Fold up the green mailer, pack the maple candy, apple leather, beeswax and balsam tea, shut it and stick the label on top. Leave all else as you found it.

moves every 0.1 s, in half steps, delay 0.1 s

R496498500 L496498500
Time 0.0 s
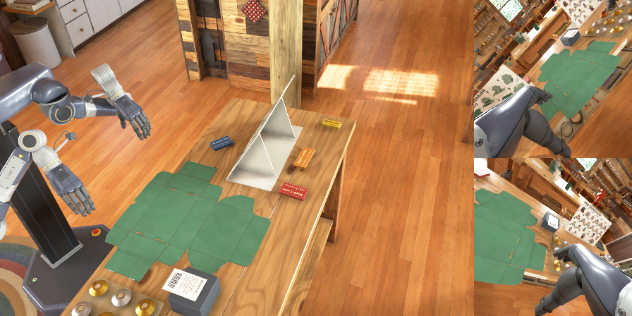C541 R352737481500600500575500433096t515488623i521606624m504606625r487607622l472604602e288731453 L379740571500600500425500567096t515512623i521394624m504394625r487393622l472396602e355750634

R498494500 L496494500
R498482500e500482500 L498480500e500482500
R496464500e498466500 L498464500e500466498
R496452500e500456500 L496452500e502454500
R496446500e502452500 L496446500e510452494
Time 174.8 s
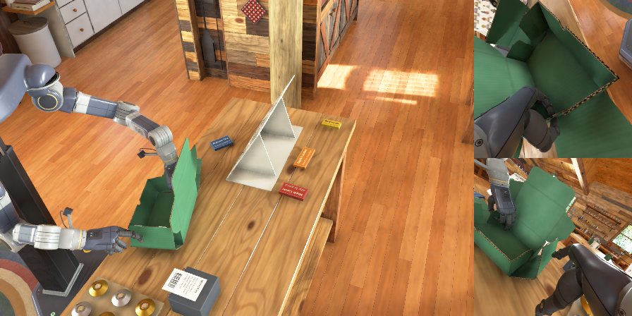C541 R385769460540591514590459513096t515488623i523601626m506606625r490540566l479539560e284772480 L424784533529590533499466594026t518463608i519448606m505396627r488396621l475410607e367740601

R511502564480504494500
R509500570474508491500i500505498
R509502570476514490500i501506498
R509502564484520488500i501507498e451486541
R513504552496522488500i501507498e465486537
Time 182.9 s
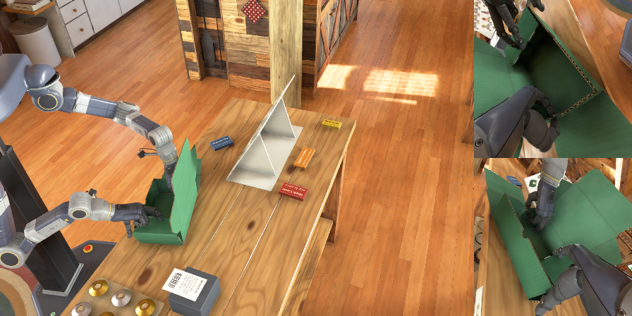C541 R395776482529596493589476539096t515488623i524608623m506611624r490540566l479539560e292770461 L424784533529590532499466594027t518463608i519448606m505395627r488396621l475410607e367740602

Ri499495502m501487503
Ri499495502m501487503
Rm501487502
R498512490500488504500t500512502i500490502m500486501
R500514478502466502500t500515501i500487501m500485500
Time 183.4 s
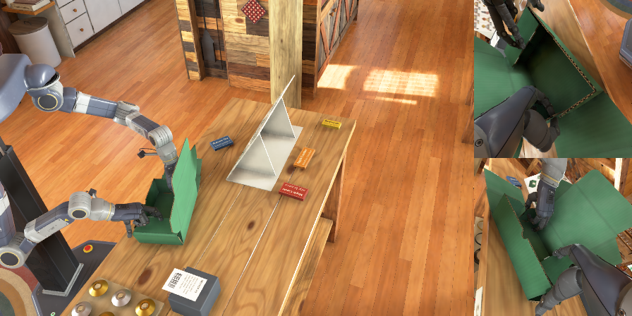C541 R395776482529595494588475541096t515488623i523606624m506608625r490540566l479539560e292770460 L424784533529590532499466594027t518463608i519448606m505395627r488396621l475410607e367740602

R505516470504450500500t500513501i500487501
R511518468506444502500t500503501i500485501m500486501
R519518468504444504500t495495501i501484501m501485501
R525518471500444506500i501484501m501486501
R529516475498444508500i500484501m501486501
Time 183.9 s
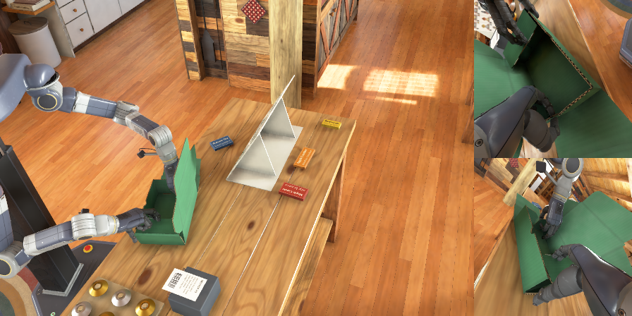C541 R398776477530594514560470574088t518495625i524597624m506600624r490540566l479539560e301762441 L424784533530590533499466594027t518463608i519448606m504394627r488396621l475410607e367740602

R526516479498446510500i499496501m500486501
R526516485496452508500m500486501
R524516489494460508500t500499500
R520516494492468508500
R516516498492478506500i499496501
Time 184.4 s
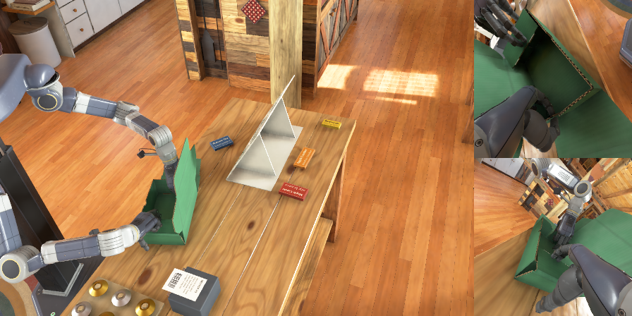C541 R404776474517595526522471593090t515491624i525597625m507597625r490540566l479539560e320749432 L424784533530590533499466594027t518463608i519448606m504395627r488396621l475410607e367740602

R510516500494488504500m499487501e524480494
R506518500m499487501
R504518500492502504500i499498500m499487501
R504518502
R504518502t500509502i499495501m499495501r500500499l500500499
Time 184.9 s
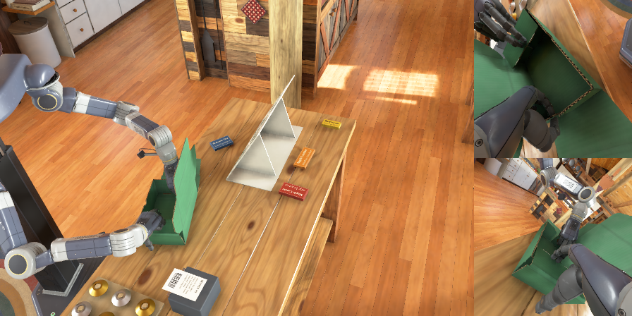C541 R405776475514595527515471595087t515492624i524594625m508593625r490540566l479539560e323746432 L424784533530590533499466594027t518463608i519448606m504395627r488396621l475410607e367740602

R504520504t500511502i500494501m498495500r500500498l500501498
R504520504t500511502i500494501m498495501
R504518504t500508501i500494500m499494501r500500498l500501498
R502518504492500502500t500506501i500493501m499493501r500500498
R502518506t500506500i499493500m499492500l501500498
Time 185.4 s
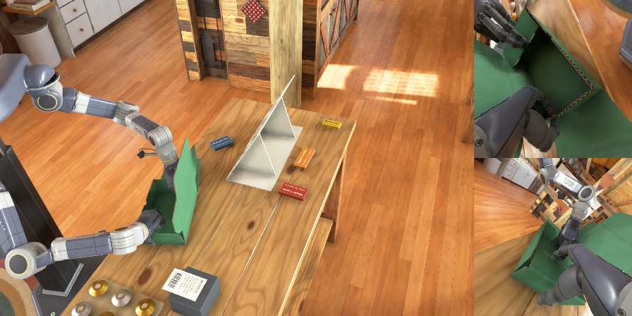C541 R405776476514595526515472595071t515505627i524591625m507591624r490541563l478540557e324746432 L424784533530590533499466594027t518463608i519448606m504395627r488396621l475410607e367740602

R502518506492500504500t500506500i499493500m499492500
R504520506t500506500i499493500m499492500r500501499
R504520504484502504500t500506499i500492500m500492500
R504522504472504505500m500492500r500501499
R504526506464504507500t500501499m499493500
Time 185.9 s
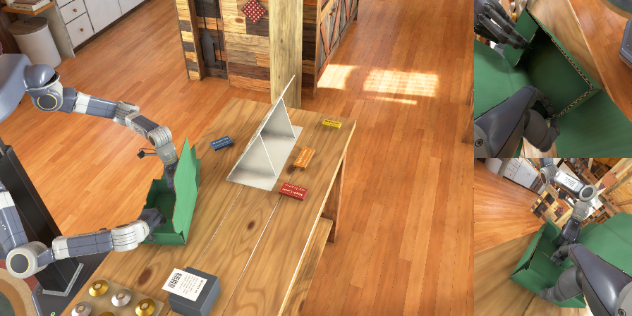C541 R405775477513597521516477596059t515513626i524587625m507587624r490541562l479540556e325745432 L424784533530590533499466594027t518463608i519448606m504395627r488396621l475410607e367740602

R504530504460504509500t500504499i499491500m499491500
R504536504458504509500t500507499i499490500m499490500
R504542502456504509500t501510499i499488501m499489500
R504548498454506511500t501513498i499488500m499489499
R504554496452506513500t501516498i499488500m499489499l500500499e532474505
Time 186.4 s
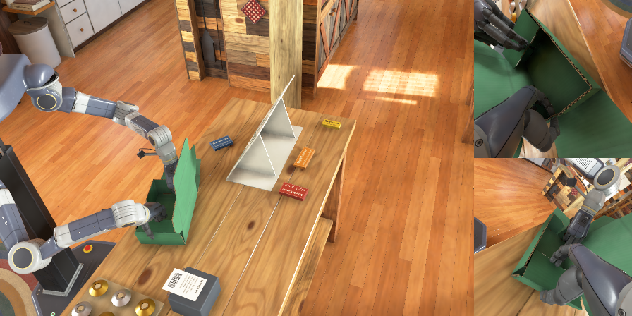C541 R406773479509600495518503598059t515509625i524584624m507583624r490541561l479540555e331738431 L424784534530590533498466594027t518463608i519448607m504394627r488396621l475410607e367740601

R504560494450504513500t501518498m499489499r499500499
R504566490446504511500t501522498i499489501
R502568484452504509500t502526498m500491500
R508506496504500500500t502531499i499491503r500500499 L508506496500500502500
Rt503525500i500495504m500497501
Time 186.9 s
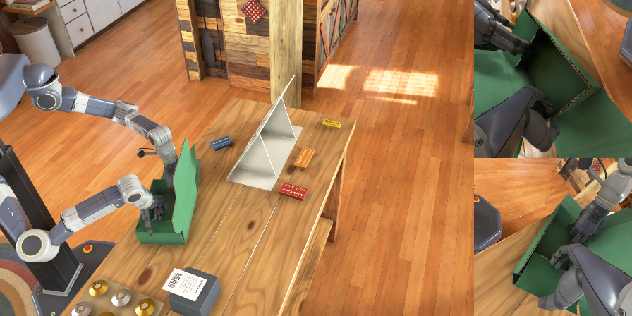C541 R406772482504596473519526595059t513501624i523577622m506573623r490541560l479540555e337733433 L424784534530590532498467594028t518463608i519448607m504392626r488396621l475410607e367740602

Rt502518499i500495501m500498501 L504506496m498502498r500497500l499495499
Rt501507499i500494500m500495501r500500501 Lm494499497
R496504504494500500500t500508498i500492499m500493500l500500501 Lm492498496
Rt501510498i500492499 Lm498500499l499497500
Rt501514498i500492499m500493499 Lm502501501l499497500
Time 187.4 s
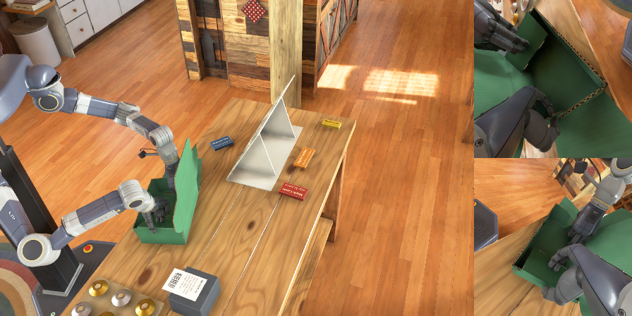C541 R407773481505598479520519596037t515518624i523570625m506569624r490541561l478540555e336734432 L425784533530590531499467595028t519463608i519448606m501392623r488393621l474405606e367740602

Rt501515498i499492499m500493499 Ll499496499
Rt501517497i499491498m500493498
Rt501519496i499489498m499492498r500500499l501500499
R498504500496500500500t501516497i500493499m499496499 L498508504
R498500496494500500500t501499502i501510503m500514504r500500501l501500501 L498512504
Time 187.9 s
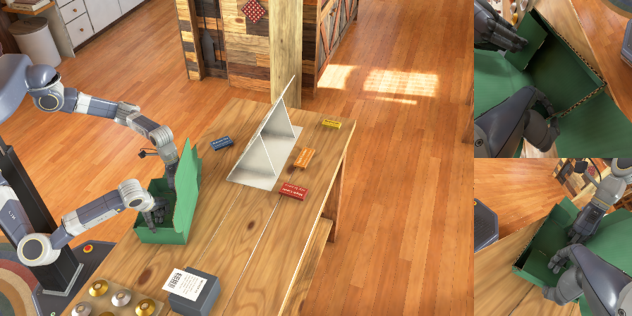C541 R407772481505598479520520596031t515519624i523567625m506562623r490541561l479540555e336734432 L425784533530590532499467594027t519463608i519448607m503393625r488393621l473401605e367740602

R498498494494502500500t500477501i501530501m501534504r500498503l500500503 L498516504
R498500494494502500500t500468499i502536499m501540502r500498504 L500518504
R498502494500502498500t500472497i500530495m500529499r500499503l500500503 L500518506m501500501l499495498
R496502492506504496500i498518494m500515497r500500502 L500518506m502500501
R496504492512504496500i498506498 Lm503499502l498495497
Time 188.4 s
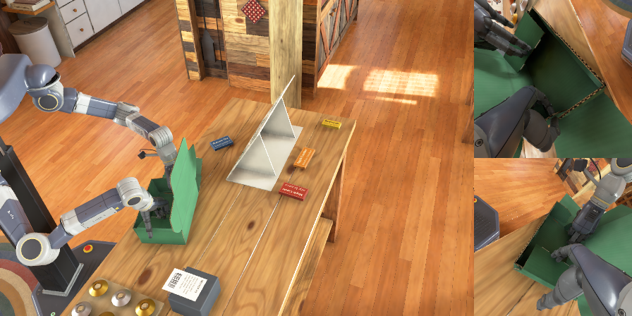C541 R407772479505597477522521595096t515490624i525606624m507604626r490539565l479540558e335735431 L425785533531590531499468595027t519463608i519448606m503394625r488393621l473399604e366741602

R496504492514504496500t500499500i499499501m500503499r500501501l500499501e478512492 Lm504498501l498495497
R496504492514506496500i500495502 Lm505497501l497497499
R496504492512506496500 Lm505496500l498503502
R494506492512508494500m499499500
R494506492512510494500m500498500
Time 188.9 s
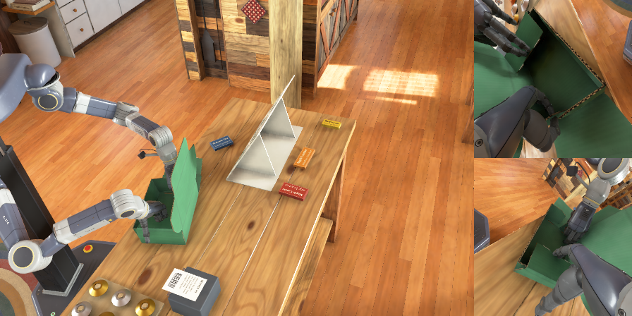C541 R406773477508599489527508596096t515488623i523606624m507609625r490540566l478539560e328739429 L425785532531590530499469595026t519463607i519448606m504395626r488393621l473397603e366741602

R494506494512510494500i501499501m500498501
R494506494512510494500
R492506494512512494500
R492508494512512494500
R492508496512514494500m500499500
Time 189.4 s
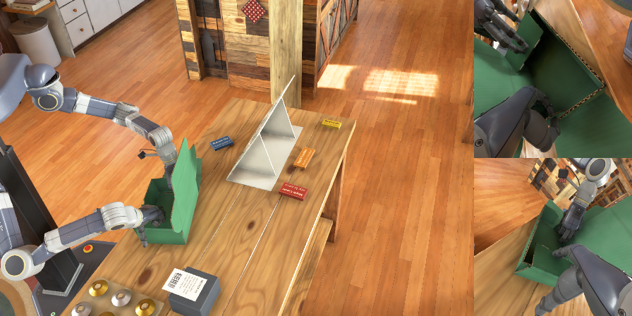C541 R404774475514599501537494593096t515488623i524605625m506607625r490540566l478539560e319747430 L425785532531590530498469595026t519463607i519448606m504395626r488393621l474401605e366741602

R490508496512514492500
R490508496512516492500
R488510498512516492500m500499500
R488510500508518494500
R488508502504520498500i499501500m500498500
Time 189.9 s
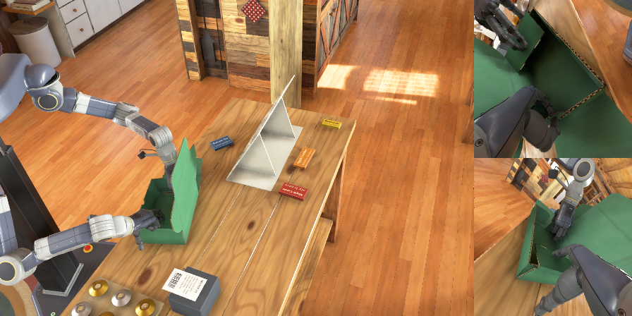C541 R401776474522597510550480585096t515488623i524605625m506607625r490540566l478539560e307755434 L425785532531590530498469595026t519463607i519448606m504395626r488393621l474400605e366741602

R486504506500526498500e466524517
R482504514496540498500
R480504524496552498500m500496501
R481500528496554496500
R485500530494554496500m500495501
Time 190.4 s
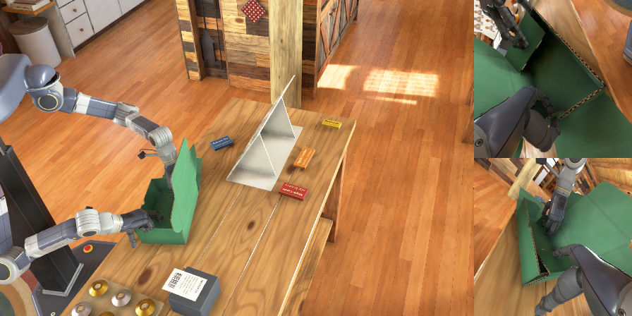C541 R397777478526596501576479562096t515488623i523606624m506608625r490540566l478539560e296765447 L425785532531590530498469595026t519463607i519448606m504395626r488393621l474400605e366741602

R491502530492552498500
R495502528490548498500m500496501
R499502526490546500500
R506500520494536502500
R518498508496520504500
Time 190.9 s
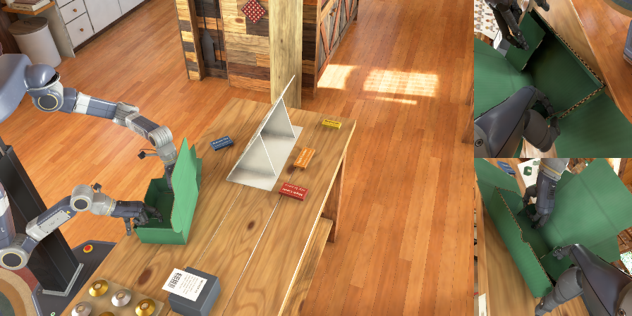C541 R395777485525595483595479523096t515488623i523606624m506606625r490540566l478539560e296769459 L425785532531590530498469595027t519463607i519448606m504395626r488393621l474400605e366741602

R528498501498510506500
R534498499500504508500m499499500
R530498499500502508500m499500500
R516498500
Rm500501500
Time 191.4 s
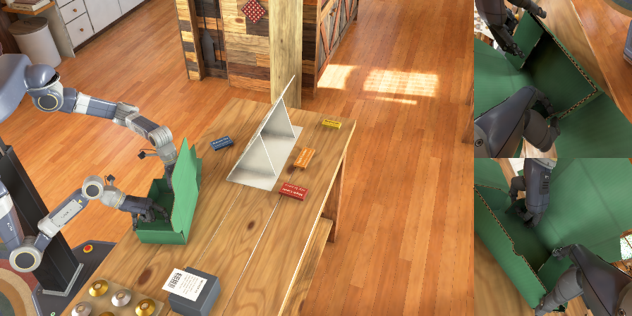C541 R402776485518596479598485516096t515487623i523606624m506604626r490540566l478539560e309765452 L425785532531590530498469595026t519463607i519448606m504395626r488393621l473400605e366741602

Rm500502500
hold
Rt500502500m500502499
Rt500502501
R504502502500502502500
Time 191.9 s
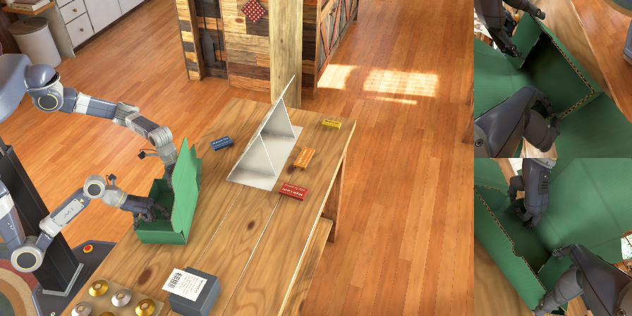C541 R402776485518596479598485516096t515487622i523606624m506606625r490540566l478539560e309765452 L425785532531590530498469595026t519463607i519448606m504395626r488393621l473400605e366741602

R508504504500508506500
R510506508498512510500
R510510508496510516500t501502501m500500501
R508514504496508520500t501503501
R506518500498506522500t501504501 Lm500499499l498495497
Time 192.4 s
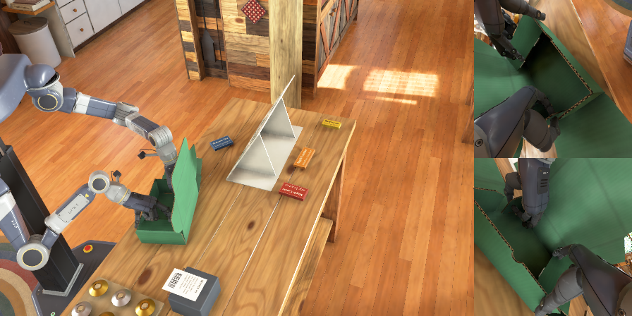C541 R403776487510597476599492510096t515486622i523606624m506607624r490540566l478539560e318761452 L425785533531590530498469595027t519463607i519448606m504394626r488393621l473400605e366741602

R504522498498506524500t500504501m501499502 Lm499499498l498492495
R504526494498506524500t500504501m501498502 Lm499498498
R504528490498506522500m501497502 Lm500499499
R502514492498504514500 Lm502498500l498495497
R500508496m500496501 Lm504498502l497495497
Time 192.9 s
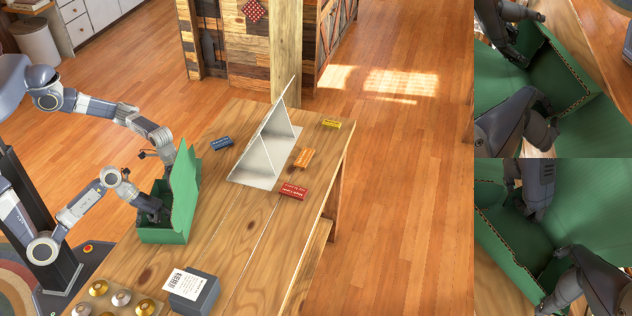C541 R403779486494596474600508506096t515487622i523606624m507609625r490540566l478539560e325758452 L425785533531590531499468595027t519463607i519448606m502394624r488393621l473395602e366741602

hold
Rm499496501 Lm502500501l499503502
Rm499496500 Lm503499501l500507504
Rt500505502 Lm504499501
Lm505498501l499503502
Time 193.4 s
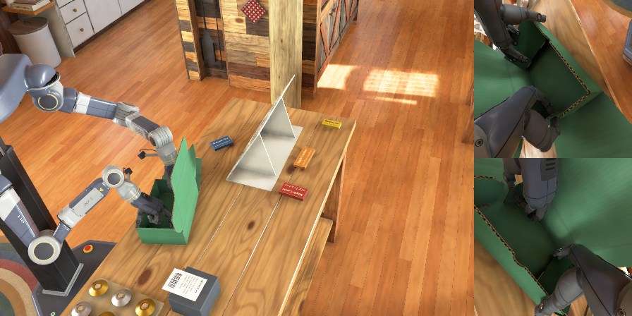C541 R403780486492596473599510505096t515487622i523606624m507606626r490540566l478539560e326757452 L425785533531590530499469595027t519463607i519448606m503395625r488393621l473397603e366741602

Rm498498500 Lm506497500l499502501
Rt500507502 Lm506496500
R504506496t500508502 L500518506
R506508494500504500500t500508502
R508510490502506500500
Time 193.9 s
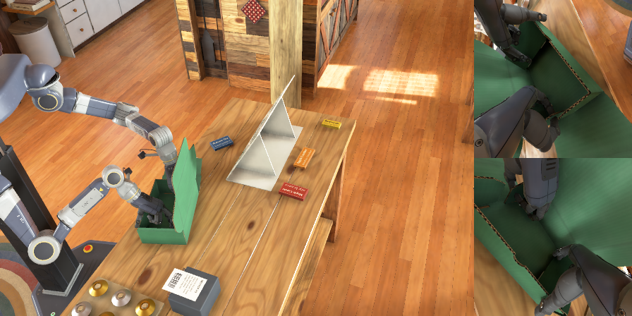C541 R403780486492596474599510505096t515487623i523606624m507605625r490540566l478539560e326757452 L425785533531590530498469595027t519463607i519448606m504394626r488393621l473400604e366741602

R508510488506510500500t500507502m498500500e498498494
R506508484508512500500 Lm499500499
R504506482508512500500 Lm498500499
R502506482508512500500m499500501 Lm498500499
R500502484508510498500
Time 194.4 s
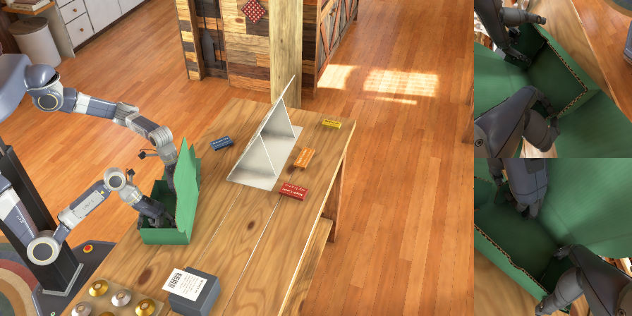C541 R404781484489598481599510497096t515490623i523606624m506606625r490540566l478539560e325757451 L425785533531590530498469595027t519463607i519449606m502393624r488393621l472400604e366741602

R498500486506510498500t500504500 L500516506506500502500m502501501
R498500484504510500500t499502500 Lm505501503
R498498482504510500500m498498500
R498500482 Lm503502501
Rt500499500 Lm504504501
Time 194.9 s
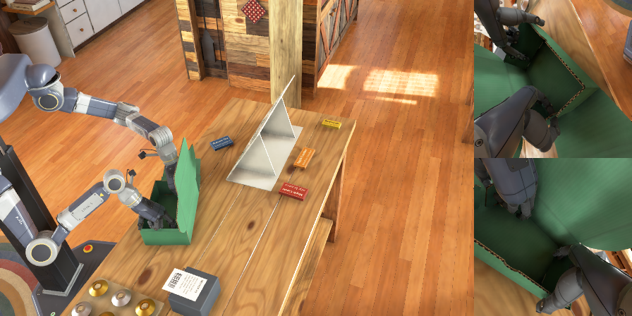C541 R404781483489598486599510493096t515492623i523606624m507607626r490540566l478539560e324758451 L425785532531590529499469595028t519463607i519448606m502392625r488393621l472400604e366741602

Rt500496500 Lm506506501
Lm507507501
Rt501497500 Lm507508501
Rt501499500 Lm506508501
hold
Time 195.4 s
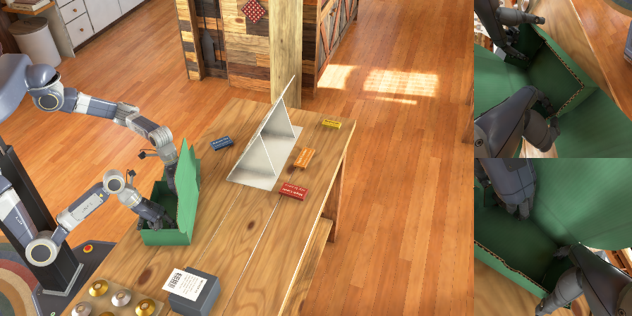C541 R404781483489598486599510493096t515487623i523606624m507606625r490540566l478539560e324758451 L425785532531590530499469595026t519463607i519448606m507396625r488393621l472400604e366741602

R500502488
R504502494498504500500m497498500r501499500
R506502502496504500500t501502501
R506496502
R506488500t501504501
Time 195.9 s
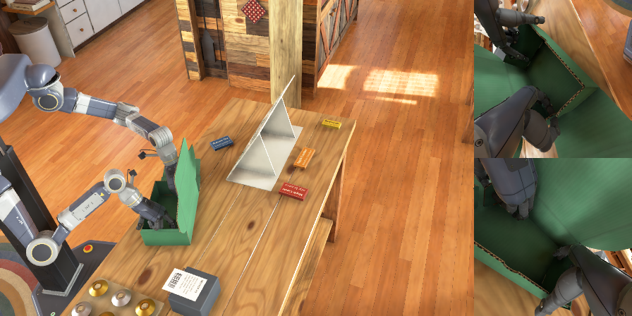C541 R405781483489598484599510492096t514485622i523606624m505605625r490540566l478539560e325757452 L425785532531590530499469595024t519463607i519448606m508400625r488393621l472400604e366741602

R504484496500502500500m499500500
R502484494r500501500
R502488496m500501500
Rt500499500m500502500
hold
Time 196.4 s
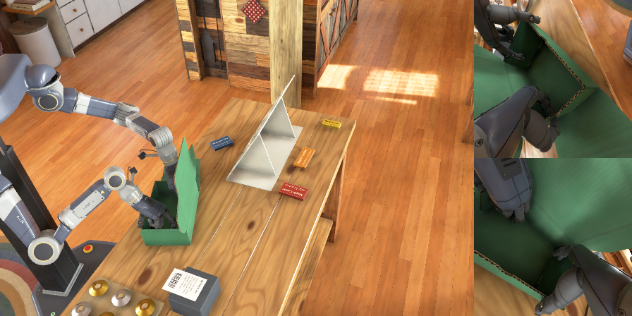C541 R406777482489598484599510492096t515489623i523606624m506605625r491540566l478539560e327756451 L425785532531590530499469595024t519463607i519448606m508400625r488393621l472400604e366741602

hold
Rm499502499
hold
Rm499502499
R500502498m499502500
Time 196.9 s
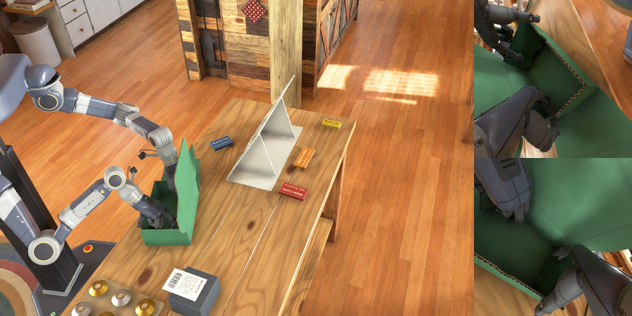C541 R406777482489598484599510492096t515487623i523606624m506606625r491540566l478539560e327756451 L425785532531590530499469595024t519463607i519448606m508400625r488393621l472400604e366741602

R500502494
R500500490t499501500m499502500
R500500490
R500500490m498502500
R498500490
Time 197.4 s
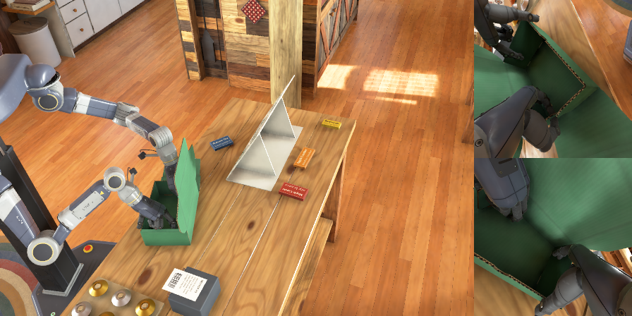C541 R405777481489598484599510492096t515488623i523606624m507607625r491540566l478539560e326756451 L425785532531590530499469595024t519463607i519448606m508400625r488393621l472400604e366741602

R500500492
R500500494
Rt501500500
hold
Rm497500500
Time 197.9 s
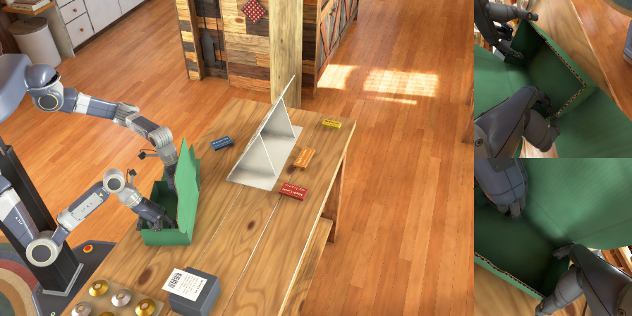C541 R405778480489598484599510492096t515488623i523606624m507607625r491540566l478539560e326757450 L425785532531590530499469595024t519463607i519448606m508400625r488393621l472400604e366741602

hold
hold
hold
hold
Rm497499500
hold
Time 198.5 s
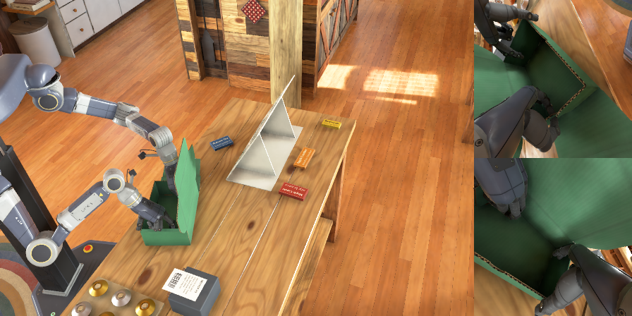C541 R405778479489598484599510492096t515488623i523606624m507607625r491540566l478539560e326757450 L425785532531590530499469595024t519463607i519448606m508400625r488393621l472400604e366741602

hold
hold
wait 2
Rm497499500
hold
Rm497498500
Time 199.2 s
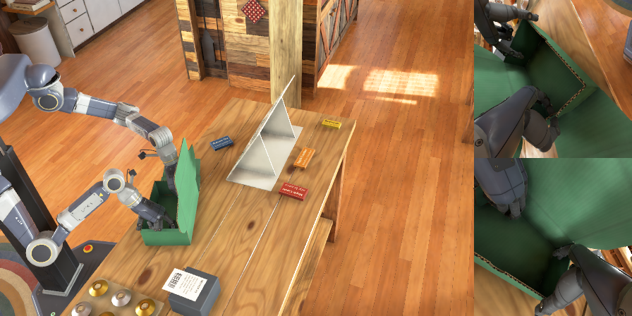C541 R405778479489598484599510492096t515488623i523606624m506607625r491540566l478539560e326757450 L425785532531590530499469595024t519463607i519448606m508400625r488393621l472400604e366741602

hold
R500498498
Rm498498501
hold
hold
hold
Rm499499500
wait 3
R500500498
R502500494
R502500492
R500500492
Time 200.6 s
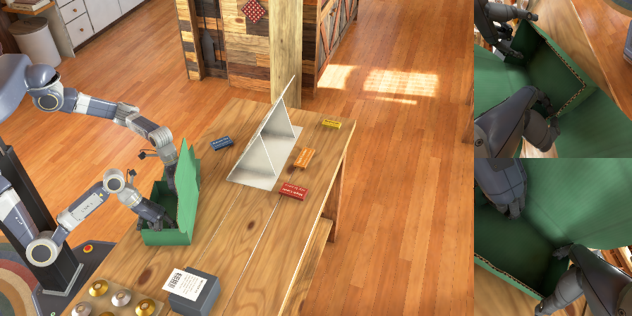C541 R405777479489598484599510492096t516488623i523606624m507606626r491540566l478539560e325757450 L425785532531590530499469595024t519463607i519448606m508400625r488393621l472400604e366741602

R500504492t499500500
R498508494m497500499
R498510494m496500499
R498514494t500501500
R498516494
